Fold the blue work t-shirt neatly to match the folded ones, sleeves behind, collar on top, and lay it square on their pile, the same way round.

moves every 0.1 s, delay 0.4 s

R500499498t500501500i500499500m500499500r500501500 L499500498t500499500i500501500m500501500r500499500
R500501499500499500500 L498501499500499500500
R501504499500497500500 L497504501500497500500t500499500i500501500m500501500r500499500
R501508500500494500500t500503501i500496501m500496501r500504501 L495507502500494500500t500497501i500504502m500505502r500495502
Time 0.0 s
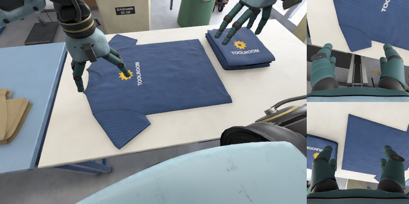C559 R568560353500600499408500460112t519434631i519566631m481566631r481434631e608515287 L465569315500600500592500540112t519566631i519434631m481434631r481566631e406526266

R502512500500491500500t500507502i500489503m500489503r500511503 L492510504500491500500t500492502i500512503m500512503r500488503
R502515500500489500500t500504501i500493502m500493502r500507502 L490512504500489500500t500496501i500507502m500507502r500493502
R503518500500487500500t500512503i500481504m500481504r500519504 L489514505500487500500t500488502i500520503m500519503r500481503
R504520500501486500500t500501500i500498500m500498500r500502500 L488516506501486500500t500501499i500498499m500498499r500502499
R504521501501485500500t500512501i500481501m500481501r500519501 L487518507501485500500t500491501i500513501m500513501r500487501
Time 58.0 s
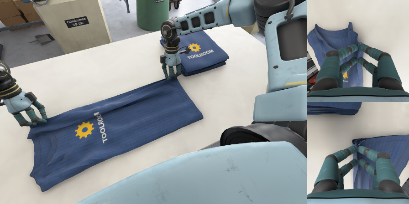C559 R522622362507598483539481410002t519490629i519507629m481510630r481492629e566529326 L386622302515593466463537585001t519511629i519494628m481492629r481507629e386549247

R499505502503500501500e497500500 L499505502
R500502501502500501500e496499500
hold
hold
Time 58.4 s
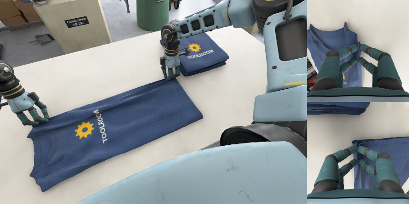C559 R521625364505599489540488409002t519490629i519507629m481509630r481492630e566529326 L385625304515593466463537585001t519511629i519494628m481492629r481508629e387551250

hold
hold
R500500500501500500500t500522487i500467476m500466475r500534474 L500499500501500500500
R499499500502500501500t500520489i500470480m500469479r500531478 L500499501t500479489i500529480m500532478r500469479
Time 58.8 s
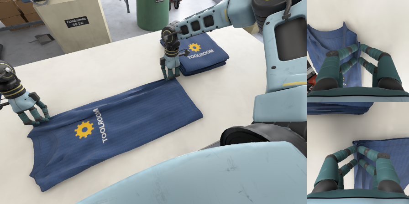C559 R521626365504599491540490409002t519490629i519507629m481509630r481492630e565528326 L385626305515593466463537585001t519511629i519494628m481492629r481508629e388552251

R499499501503500501500t499514493i500477487m500476486r500524485 L500499501t500483492i500524485m500527483r500474484
Rt499512495i500480489m500479488r500522488 L500499501501500500500t500485493i500522487m500525485r500477486
R500499501503500501500t500509497i500486493m500484492r500516492 L500499501t500489496i500516492m500518491r500483491
R500499501503500501500t500499500i500500499m500498498r500501498 L499499502501500501500t500499500i500501499m500503498r500498499
R500499501503500502500t500493502i500509502m500508501r500492501 L499498502501500501500t500506502i500490502m500492502r500509502
R500499501503500502500t500491502i500512502m500510502r500489501 Lt500509502i500486503m500488502r500513503
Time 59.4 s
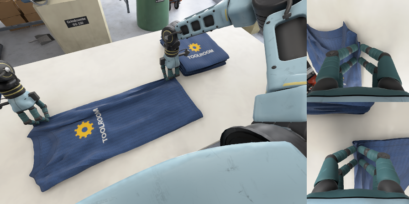C559 R521626365504600492540491409002t519490629i519507629m481509630r481492630e566528325 L385626306515593467463536585001t519511629i519494628m481491629r481508629e388552251

R500499501t500491502i500513502m500512502r500488502 L500498501502500501500t500511501i500485502m500487502r500514502
R499499501503500501500m500508501 L500499501t500506501i500491501r500509501
R499499501t500496500r500495500 L499499501t500503500
R499499501502500501500t500496500i500504500m500504500r500496500 L499498501502500500500t500503500i500497500m500496500r500503500
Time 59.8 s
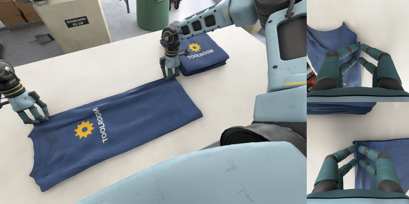C559 R521626366502600495540495408006t519487630i519509629m481511629r481490630e566527325 L385626306514593468463535586006t519512630i519491629m481490629r481509629e388552251

L500498501
R500499500501500501500t500497500i500504500m500504500r500496500 L500497501502500501500t500503500i500497500m500496500r500503500
R500497500 L500497501502500501500t500502500r500503500
R500496500501500500500t500497500i500503500m500503500r500497500 L500495501503501501500t500503500i500497500m500497500r500504500
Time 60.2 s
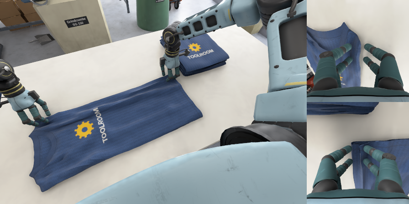C559 R520626367501600498540498408028t519478631i519522631m481522631r481478631e567527325 L384625307514594469462534586029t519522631i519478631m481478631r481522631e388551251

R500493500501500500500r500498500 L500493501503501501500
R500491500t500497500i500503500m500503500r500497500 L500490501504501502500t500503500i500497500m500497500r500503500
R501489499m500502500 L500488501504501502500
R501487499t500497500i500503500m500503500r500497500 L500487501504502502500t500502500i500497500m500497500r500502500
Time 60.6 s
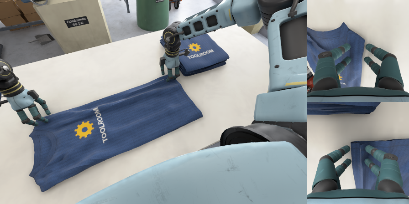C559 R520626367500600499540499408035t519475631i519525631m481526631r481474631e567526325 L384625308513595471462532587035t519525631i519475631m481474631r481525631e388551251

R501485499m500502500 L501486501505502502500m500498500
R500484500501500500500i500502500m500502500r500498500 L501485500505503502500t500502500i500497500m500498500r500502500
R500484500 L501486500505503502500i500498500
R500484499t500498500i500502500m500502500r500498500 L501486499504503502500t500502500i500498500m500498500r500502500
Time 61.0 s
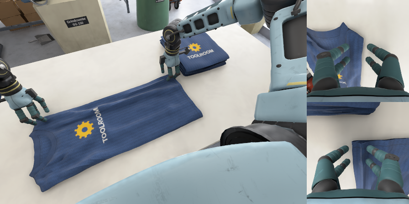C559 R520623367500600500540500408041t519472631i519528631m481528631r481472631e567525324 L384623309511596474463528588041t519529631i519472631m481472631r481528631e387549249

R501485497500499500500 L503487499504503501500
R501485496i500502500 L505487498504504501500r500502500
R501485494500497500500r500499500 L508487496504506501500t500501500i500499500m500499500
R501484492500496500500t500499500m500501500r500498500 L512487495504508501500t500501500i500498500m500499500
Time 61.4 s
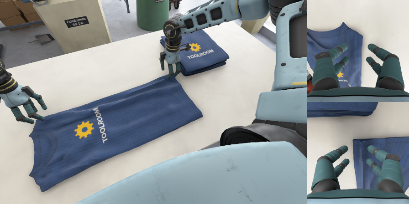C559 R520619368500600501540501408045t519470631i519530631m481530631r481470631e569523323 L384618309508597479465523591045t519530631i519469631m481470631r481530631e385547246

R501483489500495500500i500501500 L516487493504509501500t500501500r500501500
R502482487500494500500t500499500i500501500m500502500 L519486492504510500500t500501500m500498500r500501500e496490490
R502482484500493500500 L522486491504512500500t500501500
R503481483500492500500t500499500i500502500r500499500 L524486490504513500500t500501500i500499500r500502500
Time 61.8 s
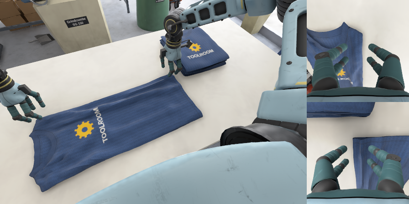C559 R520614367500600501541501409048t519468631i519532631m481532631r481468631e570520322 L385614309506598483468518593047t519532631i519469631m481468631r481532631e383545243

R503481481499491500500 L527486489504514500500t500501500
R503481480499491500500t500499500m500501500r500499500e514495492 L528486488504514500500t500501500i500499500m500499500
R502481479499490500500 L529486488504515500500t500501500i500499500
R503481479500490500500t500499500i500501500m500501500r500499500 L530487487503515500500t500501500m500499500r500501500
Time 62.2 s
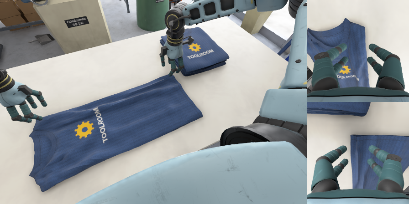C559 R520609363500600501547501412049t519467631i519532631m481533631r481467631e573517319 L390610307503599487478513597050t519533631i519467631m481467631r481532631e381542239

R503482479500490500500m500501500 L530487487503515500500i500499500
R503483479500490500500t500499500i500501500r500499500 L530488488503515499500t500501500i500499500m500499500r500501500
R502483479499490500500m500501500r500499500 L529488488504515499500
R502484480499490500500 L528489488503514499500
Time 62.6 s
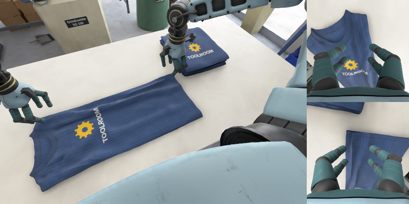C559 R521603358500600501555501417052t519466631i519534631m481534631r481466631e578515316 L399606304501600492494509599051t519534631i519466631m481466631r481534631e380540235

R502485481500491500500 L526490489503513500500
R502486482500492500500t500499500i500501500m500501500r500499500 L525491490503512500500t500501500i500499500m500499500r500501500
R502488484500492499500 L522491491503511500500
R502489486500493499500 L520492491502509499500
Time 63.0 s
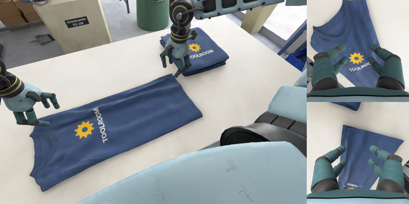C559 R522597351500600501564501423053t519466631i519534631m481534631r481466631e582513313 L408602301500600495510505599053t519535631i519466631m481466631r481534631e379539232

R502491489500495500500 L516494493501508499500
R501493491499496500500 L512496494501506499500
hold
L504498498
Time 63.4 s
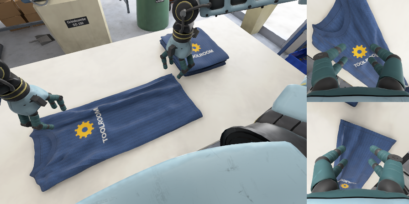C559 R522593346500600501571501430054t519465631i519535631m481535631r481465631e586512310 L416599298499600499524501597054t519535631i519465631m481465631r481535631e379538231

hold
hold
hold
R502499499
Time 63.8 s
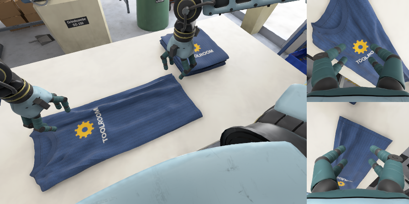C559 R523590343500600501575500434055t519465631i519535631m481535631r481465631e587511309 L420598296500600500531500595054t519535631i519465631m481465631r481535631e379538231

R506499499500502500500
R514498500500505499500
R524497500499510498500
R535497500498514497500
R544497497497518497500e525507482
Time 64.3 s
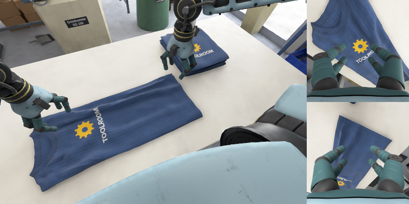C559 R523590343500600500575500434055t519465631i519535631m481535631r481465631e587511309 L421598296500600500532499595054t519535631i519465631m481465631r481535631e379538231

R551499493495522497500e529510478
R553502486492524497500e532516476
R552506479489526498500e534524476
R546511471486525499500e534532477
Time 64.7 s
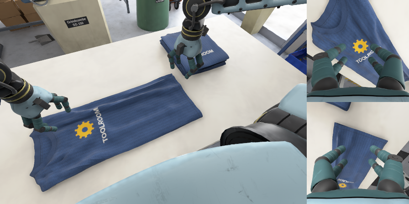C559 R530590343502600499568498426055t519465631i519535631m481535631r481465631e592513306 L421598296500600500532499595054t519535631i519465631m481465631r481535631e379538231

R537516464483523500500e532540479
R523520460481519502500e526548485
R506523463481512505500e520556492
R488523471483504510500e512563502
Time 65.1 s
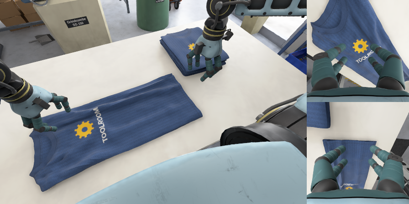C559 R547590339502599490546490412055t519465631i519535631m481535631r481465631e602518299 L420597296500600500532499595054t519535631i519465631m481465631r481535631e379538231

R469523484488494516500e499568513
R450520498493485520500e488569526
R434516510499478523500e473565537
R422509516505471523500e461551545
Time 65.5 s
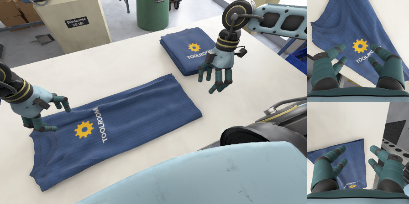C559 R553596328494596471529474408055t519465631i519535631m481535631r481465631e612531292 L420598296500600500532499595054t519535631i519465631m481465631r481535631e379538231

R415503517509467521500e451535550
R414497515513464517500e443517552
R416492512516463513500e440501550
R422488509518463508500e437489546
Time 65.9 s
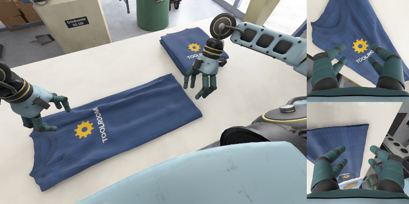C559 R535603328478589461552477418055t519465631i519535631m481535631r481465631e607557302 L420597296500600500532500595054t519535631i519465631m481465631r481535631e379538231

R430485507520465504500e437478540
R440484508521467500500e440467533
R449483508522470497500e445463525
R459484510522474495500e452461518
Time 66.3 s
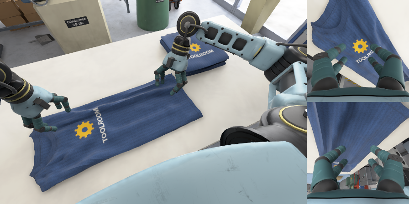C559 R511603332478590463580495440055t519465631i519535631m481535631r481465631e593561314 L420598296500600500532500595054t519535631i519465631m481465631r481535631e379538231

R468484510520478494500e457461511
R476486510518482494500e467465506
R483488509515486495500e473472503
R488490508512490496500e481480501
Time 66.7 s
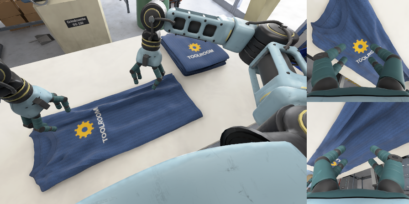C559 R491597335491598480597505476055t519465631i519535631m481535631r481465631e570550327 L421597296500600500532500595054t519535631i519465631m481465631r481535631e379538231

R493493505507493498500e488486500
R497496502504496499500
hold
hold
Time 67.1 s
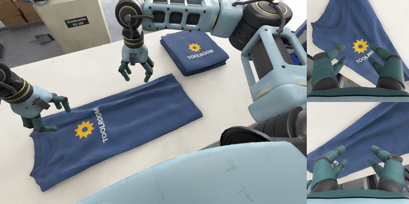C559 R484594339499600497600501494055t519465631i519535631m481535631r481465631e561540329 L421598296500600500532499595054t519535631i519465631m481465631r481535631e379538231

hold
R499501498500499500500 L505501498500502500500
R496503497500498500500m500501500r500499500 L510502497500504500500i500499500m500499500
R493505496500496500500 L517504496500507501500
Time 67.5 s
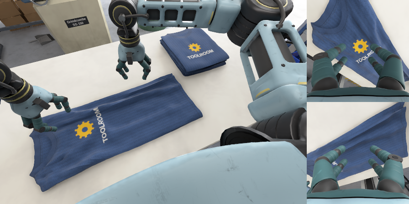C559 R483593340500600500600500498055t519465631i519535631m481535631r481465631e559538329 L421598296500600500532499595054t519535631i519465631m481465631r481535631e379538231

R490507495500495500500t500499500i500501500 L522504495500509501500t500501500r500501500
R488508494500494500500 L526506494500511500500
R486509493500493500500m500501500r500499500 L530506493500512500500i500499500m500499500
R484510492500492500500 L533507493500513500500r500501500e507497518
R482511492500491500500i500501500 L536508492500515500500
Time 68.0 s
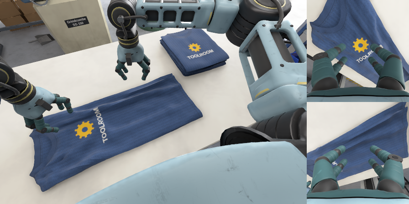C559 R482594339500600500600500499055t519465631i519535631m481535631r481465631e558538329 L423598295500600500535500594055t519535631i519465631m481465631r481535631e380538232

R481512491500491501500 L539509492500516500500
R480513491500490501500t500499500m500501500r500499500 L541510491500517499500t500501500i500499500m500499500r500501500
R480513491500490501500 L542510491500517499500
R480514490501490500500i500501500 L542510491500517499500m500499500r500501500
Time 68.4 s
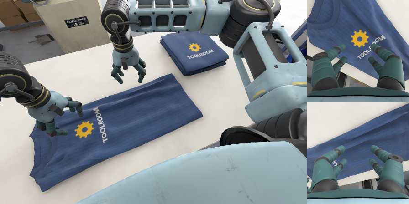C559 R477597337501600500600499508056t519464631i519536631m481536631r481464631e552540329 L433600293499600500548500588056t519536631i519464631m481464631r481536631e382537238

R480514490501490500500 L542511491500517500500
R480515490501490500500t500499500m500501500r500499500 L541511491500517500500t500501500i500499500m500499500r500501500
R481515491500491501500 L540512491500516500500
R481515491500491501500 L538512491500516499500
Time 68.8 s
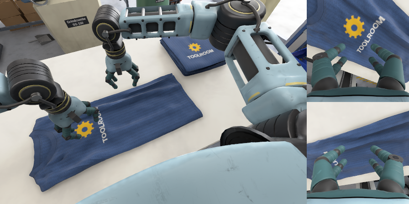C559 R471600335500600499598500517057t519463631i519536631m481537631r481463631e548541329 L444603291500600500562500579057t519537631i519464631m481464631r481536631e385537244

R482515492500492501500 L536512492500515499500
R484516492500492500500i500501500 L533512493500514499500i500499500m500499500r500501500
R486516493500493500500 L529513494500512500500
R488515494500494500500 L525513494501510500500
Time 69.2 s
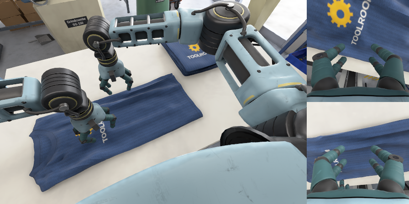C559 R465605332501600500596499528058t519463631i519537631m481537631r481463631e541544328 L457607289499600500575500566059t519537631i519463631m481463631r481537631e391538254

R490515495501495501500 L520513495501508500500
R493515496501496501500 L515512496501506499500
R495515496 L511513497500505499500
R497515497500498500500 L507514498500504500500e507505506
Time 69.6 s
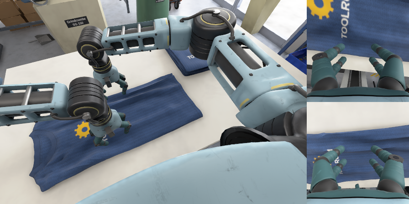C559 R459610330501600500593500536059t519462631i519537631m481537631r481463631e535546327 L468611287500600500585500553059t519538631i519463631m481462631r481538631e397540262

R497516498 L505516498500503500500e506506505
R498517499500499500500 L504517499500502500500e504505504
R498517498 L504518499500502500500
R499517498 L503517499
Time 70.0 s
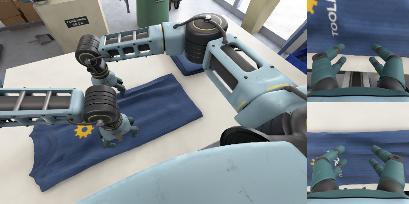C559 R456615328500600500591500541059t519462631i519537631m481537631r481463631e532549326 L473615285500600501589500546060t519538631i519462631m481462631r481538631e401543266

R499515498 L503515499
R500513499500499500500 L502514499
R500511499 L501511499
R500509499 L501509499
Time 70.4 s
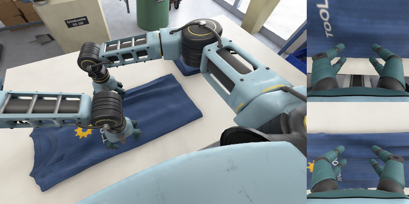C559 R455621328500600500591500542059t519462631i519537631m481537631r481463631e530552325 L474621285500600500590500544060t519538631i519462631m481462631r481538631e403545268

R500508499 L500508499
R501507499m500501500r500499500 L501507499
R501506499 L501506499
R501505499 L501505499
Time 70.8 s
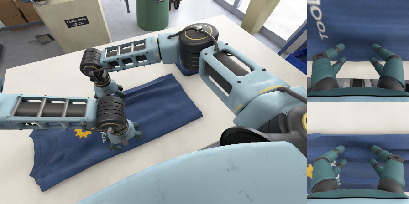C559 R455626328500600500590500543059t519462631i519538631m481537631r481463631e529554325 L475625285500600500590500543060t519538631i519462631m481462631r481538631e405547269

R501504499 L500504499
R501503499 L500503499
R501503500 L500503500
Rm500502500
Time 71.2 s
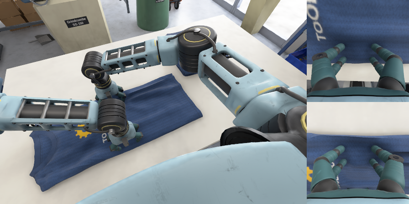C559 R455628328500600500590500543059t519462631i519538631m481537631r481462631e529555325 L475628285500600500590500543060t519538631i519462631m481462631r481538631e405548269

hold
hold
Rt500503500i500495500m500495500r500505500 Lt500497500i500505500m500505500r500495500
Rt500509499i500486499m500486499r500514499 Lt500491499i500514499m500514499r500486499
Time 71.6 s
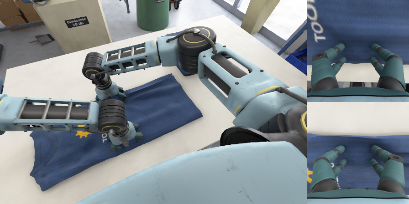C559 R455629328500600500590500543060t519462631i519538631m481537631r481462631e529555325 L475629286500600501590500543060t519538631i519462631m481462631r481538631e405549269

Rt500515497i500478496m500478496r500522496 Lt500485498i500522496m500522496r500478496
Rt500513498 Li500518497m500519497
Rt500507499i500490498m500489498r500511498 Lt500492499i500511498m500511498r500489498
Rt500498501i500503501m500502501r500498501 Lt500495500i500504500m500504500r500496500
Rt500491502i500513503m500512503r500488503 Lt500497501i500500502m500500502r500500502
Rt500490502i500515503m500515503r500485503 Lt500499501i500498502m500499502r500501502
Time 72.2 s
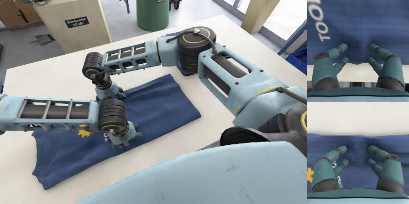C559 R455629328500600500590500543041t519470630i519527630m481527630r481472630e529556325 L475629286500600500590500543041t519529630i519473630m481472630r481527630e405549269

Rt500491501i500514502m500515502r500486502
Rt500493501i500511501m500512501r500488501 Lm500499501r500502501
Ri500509501m500509501r500491501 Lt500500501m500498501
Rm500507501 Li500498501
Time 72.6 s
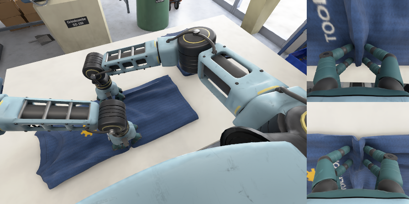C559 R455629328500600500590500543032t519474630i519522629m481522629r481478629e529556325 L475629286500600501590500543024t519521629i519482629m481481629r481518629e405549269

Rt500504500i500494500m500494500r500506500 Lt500501501i500497501m500497501r500503501
Rt500515497i500476495m500477495r500523495 Lt500505500i500493501m500493501r500507501
Rt500526493i500461487m500462487r500538487 Lt500509500i500489501m500489501r500512501
Rt500527491i500462484m500462484r500538484 L500503499t500510500i500489501m500489501r500512501
